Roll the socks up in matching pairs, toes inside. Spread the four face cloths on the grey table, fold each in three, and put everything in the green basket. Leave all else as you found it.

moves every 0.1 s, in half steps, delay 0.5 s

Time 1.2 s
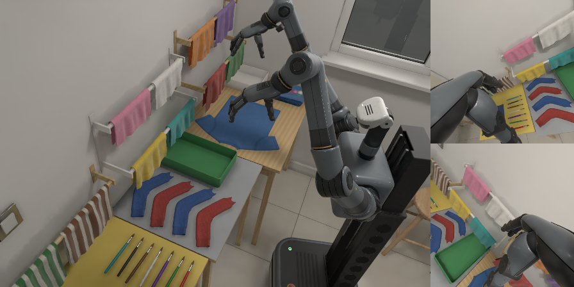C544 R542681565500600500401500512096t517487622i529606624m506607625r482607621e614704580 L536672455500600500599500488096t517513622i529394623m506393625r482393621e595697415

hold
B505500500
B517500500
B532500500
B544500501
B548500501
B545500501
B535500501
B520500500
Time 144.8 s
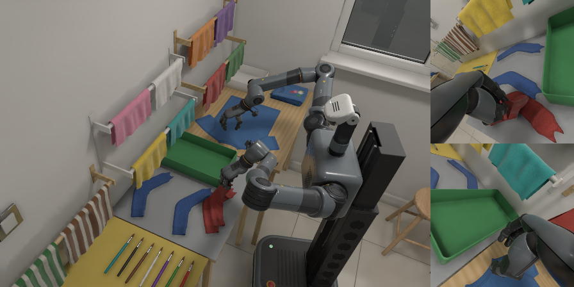C544 R537801589500600500400500502040t517518623i526575625m506575624r485575621e644729611 L530804501500600500597500524000t519454620i525439625m506444624r487448621e548727418

R505502472t499500500m500499500 L492466479500526500500e505584441
R501502478500498500500t500501500 L491476480500518500500e495608455
R499504482500498500500t500499500 L488478479500514500500e501590465
R501502481500496500500t501500500i500499500 L489478476500516500500e512560470
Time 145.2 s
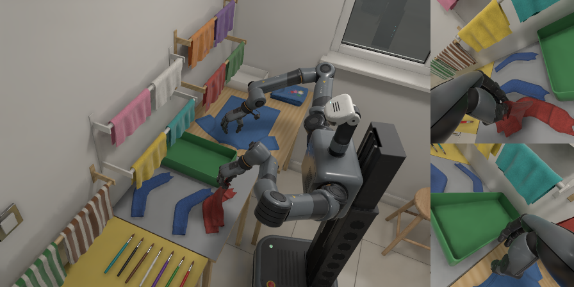C544 R538801583500600500400500499037t517520623i526573625m506574625r485574621e643729611 L527793493499600500600501501000t519454620i525439625m506444624r487448621e558723402

R505502472500496500500 L489472474500524500500e527528466
R504504463500496500500t500501500r500499500 L490468471500528500500e538502462
R502506460500496500500 L488466472499530498500e541486463
R502504460500494500500m500499500 L487468473499532498500
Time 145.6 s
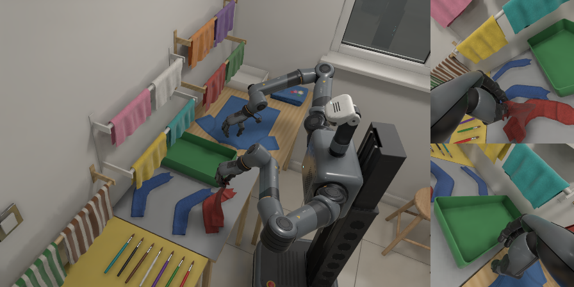C544 R539802577500600500400500497036t517521623i526573625m506573625r485573621e642729612 L525785487499600500598501482000t519453620i525439625m506444624r487448621e559742391

R503504457500490500500 L487466473500532500500
R502508452500488500500t500501500r500499500 L488466475500532500500
R500508444500486500500t500505499i500497499m500499499 L488468475500532500500
R499508438500484500500t500501500i500499500m500499500 L488470475500532500500
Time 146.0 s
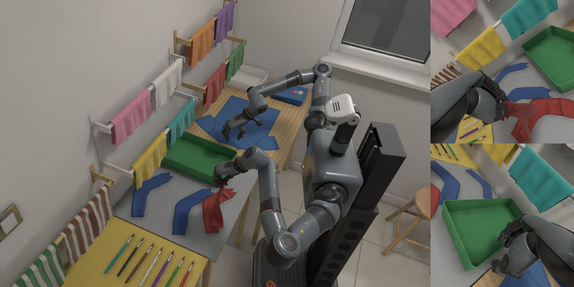C544 R540803571500600500400500494035t517521623i526573625m506573625r485573621e639730613 L523780481499600500594501465000t519453620i525439625m506444624r487448621e566744383

R500510436500484500500t500504500i500498500m500498500 L486470476500532500500
R499510434500484500500t500499500i500502500m500501500 L487472478500532500500
R499512434500484500500t500499500i500500501m500499500 L487474478500532500500
R500514436500486500500t500499500i500499500r500499500 L488478479500532500500
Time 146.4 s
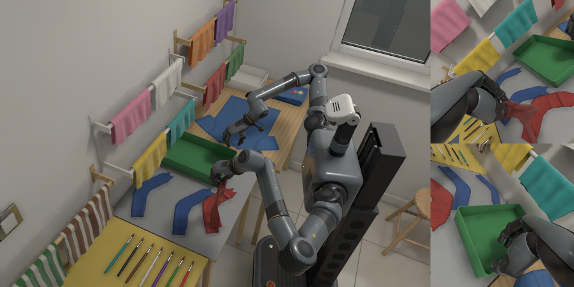C544 R540804559500600500401500485033t517522623i526572624m506572624r485572621e633733614 L520771475499600500580500441000t519453620i525439625m506444624r487448621e574740378

R498514437500486500500e442520499 L488480479500534500500m500509496
R497514444500484500500m500501500r500499500 L489484481500532500500
R496514449500484500500t500504500i500497500m500499500 L489490481500532500500
R498516457500486500500t500501500i500500501m500499500 L492496482497532499500r500501500
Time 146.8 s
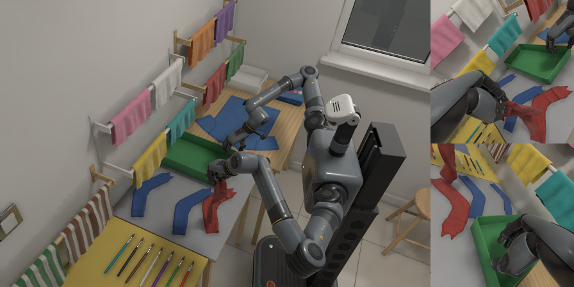C544 R540806546500600500403500474030t517524623i526571624m506571624r485572621e621739616 L517766471499600500566500425000t519453620i525439625m506444624r487448621e577739376

R498518464500488500500t500504500i500498500m500498500 L491498484497532499500e488502507
R497520467498490501500t500498500i500501500m500500501 L491498484500530500500
R498522469498490501500m500501500 L491500484500530500500
R498524469500490500500 L491500484500530500500
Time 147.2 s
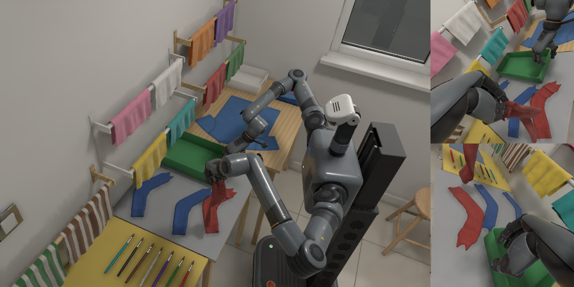C544 R539810532500600501408500462030t517524623i526570624m506571624r485571621e608744615 L515762466499600500542501409000t519453620i525439626m506444624r487448621e577740376

R497526471500490500500 L491500484500530500500
R498528476500490500500m500499500r500499500 L492500486500530500500
R499530478500488500500m500499500 L493500488499530498500
R498532480500488500500 L493500488497530499500
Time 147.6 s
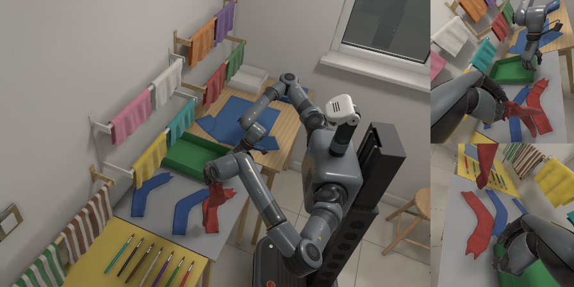C544 R539814524500600500411500454028t517525623i526569625m506570625r485571621e601748613 L513762462499600500519500402000t519453620i525439626m506444624r487449621e574741378

R497534483500490500500 L491500489498530501500
R497528488498492501500 L492500491500530500500
R500514496 L494500490500530500500
L495498491500524500500
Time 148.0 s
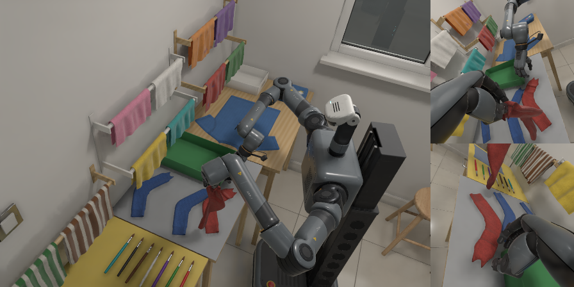C544 R538820519500600501415501448030t517524623i526570625m506570624r485570621e595753611 L511762459499600500499500400000t519453620i525439626m506444624r487449621e569744380

R500500500500500500500 L498498497499512498500
R500500500
hold
hold
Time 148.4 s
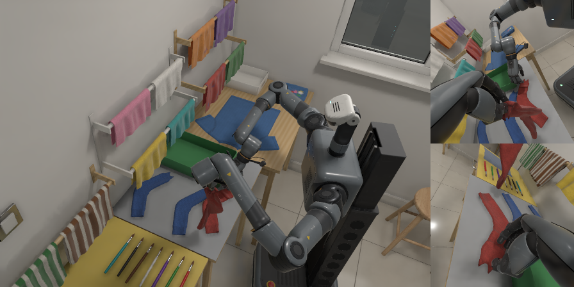C544 R538826516500600500418500442029t517524623i526570625m506570624r485570621e592757609 L509762457499600500476500403000t519453620i525439626m506444624r487449621e564746384

hold
hold
hold
hold
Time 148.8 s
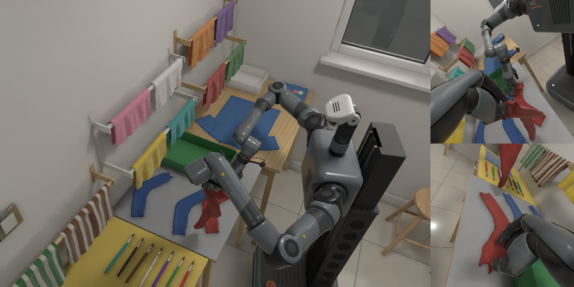C544 R538826516500600500419500442029t517524623i526570625m506570624r485570621e592757609 L509762456500600500468500405000t519453620i525439626m506444624r487449621e563747386

hold
hold
hold
hold
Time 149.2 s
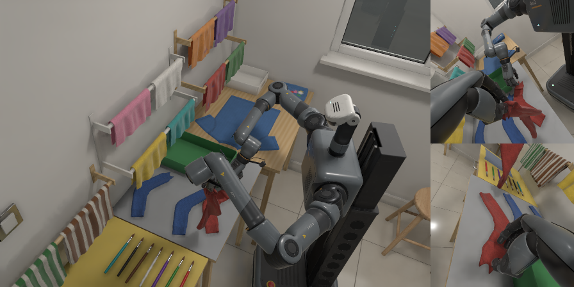C544 R538826516500600500419500442029t517524623i526570625m506570624r485570621e592757609 L509762456500600500468500405000t519453620i525439626m506444624r487449621e563747386

hold
hold
hold
hold
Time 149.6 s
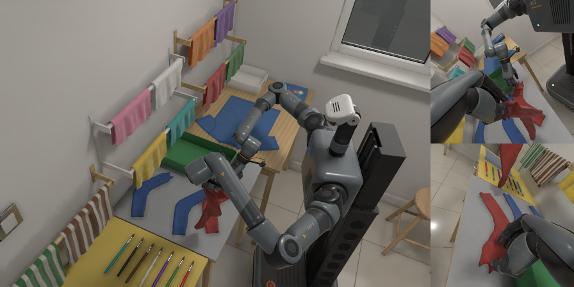C544 R538826516500600500419500442029t517524623i526570625m506570624r485570621e592757609 L509762456500600500468500405000t519453620i525439626m506444624r487449621e563747386

hold
hold
R494514494500502500500i500501500m500501500r500501500
R488528486500504500500t500499500r500502500
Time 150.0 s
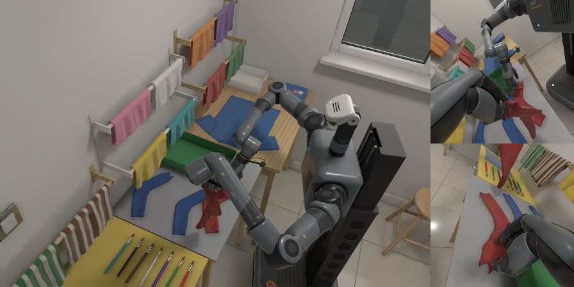C544 R538826516500600500419500442029t517524623i526570625m506570624r485570621e592757609 L509762456500600500468500405000t519453620i525439626m506444624r487449621e563747386

R486530487500506500500
R490528490500506500500t500498500i500502500m500502500r500502500
R493524492500506500500
R497520495i500501500
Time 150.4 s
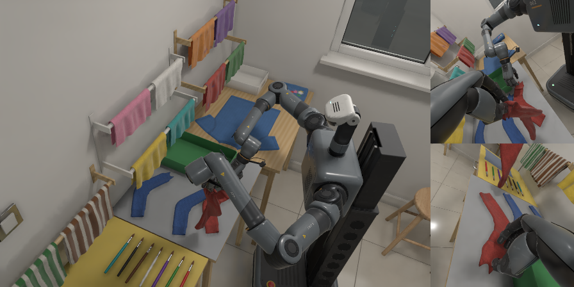C544 R537828515500600500418500443030t517524623i526570625m506570624r485570621e591758609 L509761456500600500468500405000t519453620i525439626m506444624r487449621e563747386

R497516499501502502500
R500514500
R500512500
R500508500
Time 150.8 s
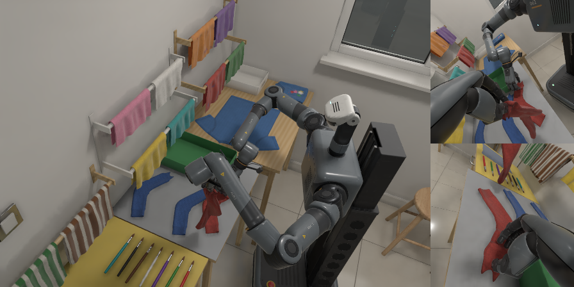C544 R535834513501600500416501446033t517522623i526572625m506572624r485572621e587763606 L509762456500600500468500405000t519453620i525439626m506444624r487449621e563747386

hold
hold
R501508502t500502500i500498500m500498500r500497500
Rt501507499i500496499r501494500
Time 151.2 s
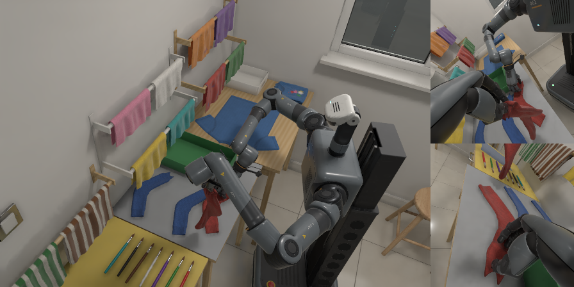C544 R534837512500600500415500447033t517522623i526572625m506572624r485572621e587765606 L509761456500600500468500405000t519453620i525439626m506444624r487449621e563746386

R501508502501500497500t501516497i499492498m500496499
Rt502522494i499488497m500495498r500496500
Rt501515496i499491498m500496499r500497500
Rt500505499i500496500r500497500
Rt500500501i500499501m500498501r500496500
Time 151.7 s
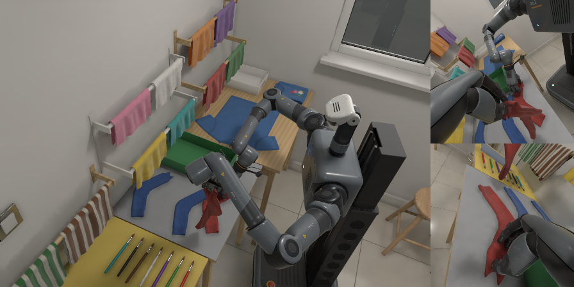C544 R534837512499600500415499447032t517522623i526571624m506571624r485571621e587765606 L509761456500600500468500405000t519453620i525439626m506444624r487449621e563747386

Rt500498502i500500501
Rt500504499i500496499m500497500r500497500
Rt500504499i500497499m500497500r500497500
Rt501509497i499493499m500495500r500497500
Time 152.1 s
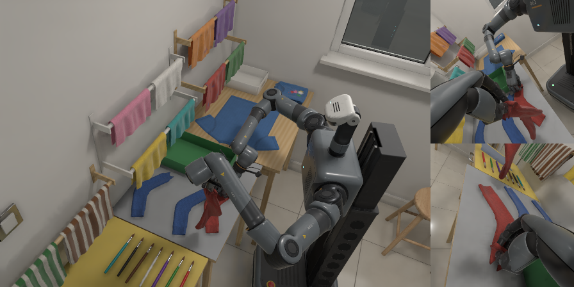C544 R534837512500600500415500447005t518541619i525560622m506565622r486564621e587765606 L509762456500600500468500405000t519453620i525439626m506444624r487449621e563747386

hold
Rt502516493i499489497m500494499r500498500
Rt502517492i499488495m500494498r500497500
Rt503520491i499486495m500494498r500497500
Ri499485494m500495498
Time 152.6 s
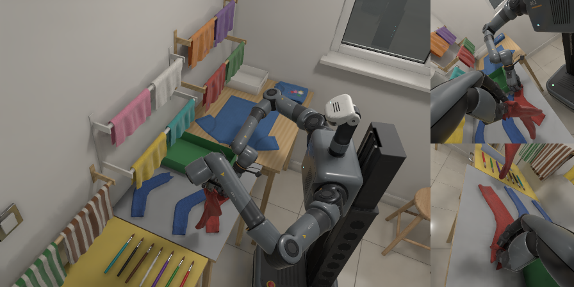C544 R534837512500600500415500447000t518542620i525558623m506560623r486560621e587765606 L509761456500600500468500405000t519453620i525439626m506444624r487449621e563747386

Rt503520490m500495498r500498500
Rt503521490i499484494m500494498r500498500
hold
hold
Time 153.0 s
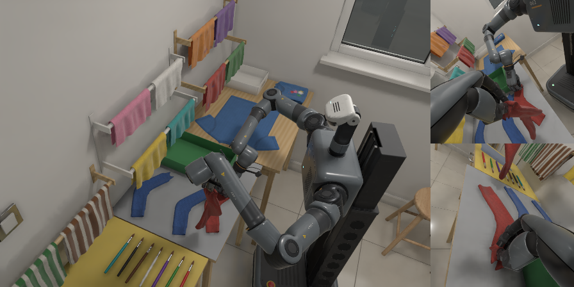C544 R534837512500600500415500447000t517544620i524558623m506557622r487557621e587765606 L509761456500600500468500405000t519453620i525439626m506444624r487449621e563747386

Rt504521489i499483493m500493497r500498500
Rt504522489m500492497
hold
Ri499482493
Rr500499500
hold
R503502501t504523488m500492497
R501496497502502499500
R498488497500504500500
R498478497500504500500t504524488i499482492r500499500
R498472497
